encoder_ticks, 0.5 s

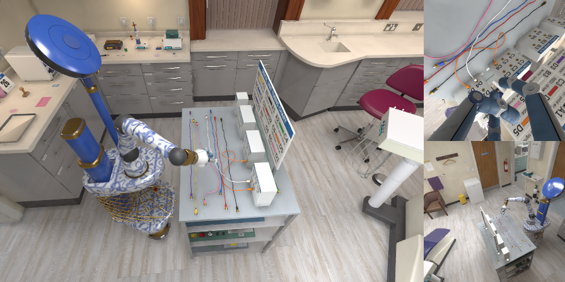R joints 46 14 7 82 45 73 -83, 549 -183 1116, 60 41 -68, 56 39 73, 26, tips 0 28 102, 15 9 146, -15 9 147. Torso joints 410. Base. Camera 489 -797 1968, 6 65 -75, 100 -7 2
2572,2209,2130,2985,2560,2884,1102,26,0,28,102,15,9,146,-15,9,147,410,0,0,2048

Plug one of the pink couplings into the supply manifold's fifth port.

2476,2253,2050,2953,2565,2914,1052,26,0,28,102,15,9,146,-15,9,147,410,0,0,2048
